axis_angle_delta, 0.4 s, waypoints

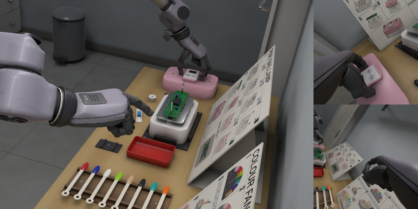R 329 -200 292, 35 33 -88, 64 60 48, 0, tips 32 78 95, 26 110 122, 5 41 64, -11 37 59, -27 36 54. L 318 542 58, 0 -1 -100, -100 -1 0, 59, tips 15 -10 124, 24 -84 125, 5 -83 125, -12 -42 58, -28 -40 52. Base. Camera 535 -800 759, -20 82 -53, 95 30 10

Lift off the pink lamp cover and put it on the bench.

right position: 0.0 0.0 0.0; thumb: 0.0 0.1 0.0; index: 0.0 0.0 0.0; middle: 0.0 0.0 0.0; ring: 0.0 0.0 0.0; little: 0.0 0.0 0.0
left position: 0.0 0.0 0.9; rotation: -0.49 0.87 0.04 0.1; gripper: 6.7; thumb: 0.0 0.2 0.0; index: 0.1 -0.2 0.0; middle: 0.0 -1.0 0.0; ring: 0.0 0.2 0.8; little: 0.0 0.1 0.6
base: 0.0 0.0 0.0
